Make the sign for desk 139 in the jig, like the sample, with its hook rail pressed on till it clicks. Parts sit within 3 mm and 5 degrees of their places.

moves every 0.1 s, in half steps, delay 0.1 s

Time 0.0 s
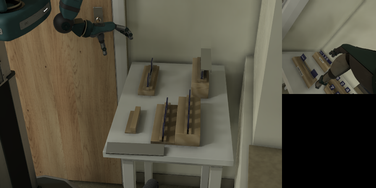C531 R473661616544588519584452527096t515488623i521606624m504606625e454545605

hold
Rm500498500
Ri498500500m500481499
Ri496500500m500456485
Ri495500500m501446462
Rm502460457
Ri498500500m502483470
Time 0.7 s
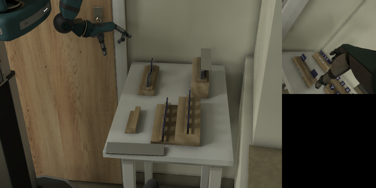C531 R473661616544588519584452527080t515488623i517606624m504560608e454545605

Rm501496488
Rm500499494
Rt500501500i500499500m500500495
R513504494503504501500t500512501i500489501
R531512484505510503500t500513501i500487501
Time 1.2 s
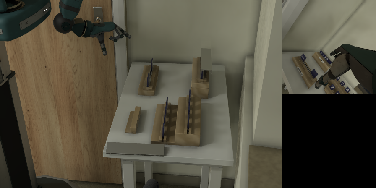C531 R473661616544588519584452527069t515489623i516604624m506543575e454545605

R554522470508516504500t500514501i500485501
R575530457509522503500t500513500i500486500
R586530446512526505500t500513500i500487500
R587528437512528505500t500513500i500488500
R583526430511528503500t500511500i500488500
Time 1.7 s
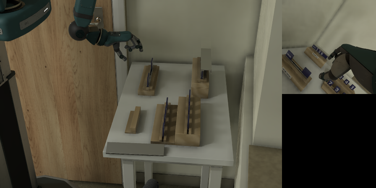C531 R490668606544588519589454506035t515511624i516580625m506543574e459549596

R578524423509528503500t500510500i500489500
R572520416509528503500t500509500i500495500
R568516411511528503500t500498500
R563518407511528501500t501509498i501488497m500500499
R558518404511526501500t500504500i499498500m500500501
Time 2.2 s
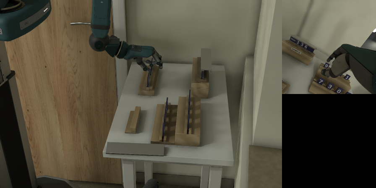C531 R509674588546587517589457482019t515523625i516569625m506543574e462553581

R555518401511526501500t501512498i501490498m500500499
R552520400511526501500t499498500i499503501m500500501
R548522399511526501500t499498501i499504501
R545522398510524499500t499496501
R541522397510524499500
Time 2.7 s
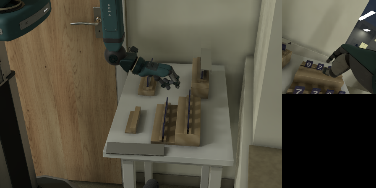C531 R525680560549586515581462455012t515527624i515565625m506543575e463559566

R537524398510522499500
R533522406508520499500
R527520418506518500500
R518514438506514498500
R511508457
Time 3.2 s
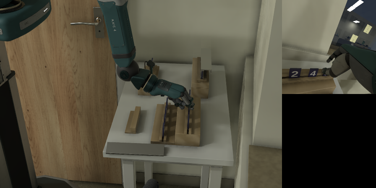C531 R534686537552584513571466438013t515527624i515567626m506543575e462567553

R505504475500504500500
R501502489500502500500
hold
hold
R499502498
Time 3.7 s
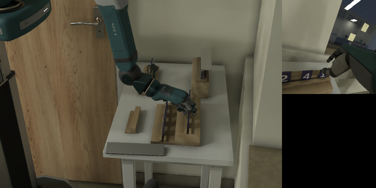C531 R536687533553584512569466436013t515527624i515567626m506543575e462569551

R497516497
R494532495502502499500t500505500i500494500
R495536497
R497530499t500505500i501494500
R500516500t500504500i501494500
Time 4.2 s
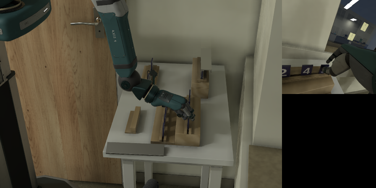C531 R535693532553584512568467435007t515531624i515562626m506543575e462574550

Rt500504500i501494500
Rt500504500i501494500
Rt500504500i501494500
Rt500502500i500497499
Rt501506498i501493497m500500498
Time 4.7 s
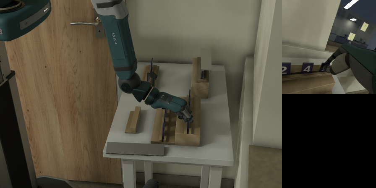C531 R535694532553584512568466435000t515534625i517556627m506543575e462576550

Rt501510497i501491496m500500497
R499490498t501511496i501492496m500500497
R499476498t502511496i501491497m500500497
R499458498m500500497
R499448504t503509497m500500497
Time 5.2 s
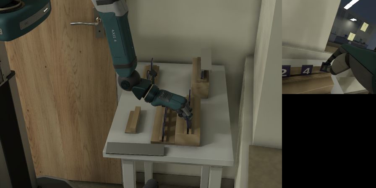C531 R535691532553584512568466435000t514537623i517552625m506543571e462574550

R491448532504496505500t502508498m500500497
R483454566509492510500
R478472589513490515500m500500497
R476490602514488517500
R473500607512486517500t502508497m500500497
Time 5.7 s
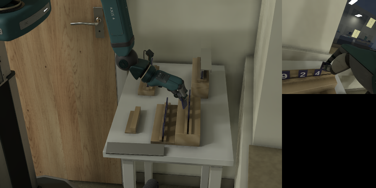C531 R530680547546586521574476437000t515538624i517551625m506544566e461559556

R474502609512486519500
R474500609512486519500
R472500610510486518500m500501499
R472500610509486516500
R474502611508486512500
